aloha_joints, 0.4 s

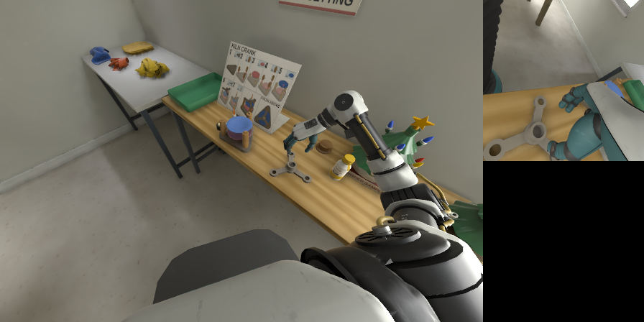R joints 17 56 106 92 -94 -52, 412 -358 132, 0 0 -100, 27 96 0, 57, tips 15 11 124, 24 82 126, 7 82 125, -10 40 66, -21 40 59. Torso joints 441. Base. Camera 63 -26 615, 59 -16 -79, -27 -96 0
[0.295, 0.971, 1.849, 1.605, -1.637, -0.902, 0.59, 0.015, 0.011, 0.124, 0.024, 0.082, 0.126, 0.007, 0.082, 0.125, -0.010, 0.040, 0.066, -0.021, 0.040, 0.059, 0.441, 0.000, 0.000, 0.000]

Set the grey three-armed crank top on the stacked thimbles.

[0.229, 0.899, 1.795, 1.517, -1.603, -0.995, 0.59, 0.015, 0.011, 0.124, 0.023, 0.082, 0.126, 0.007, 0.083, 0.125, -0.010, 0.040, 0.065, -0.021, 0.040, 0.059, 0.441, 0.000, 0.000, 0.000]
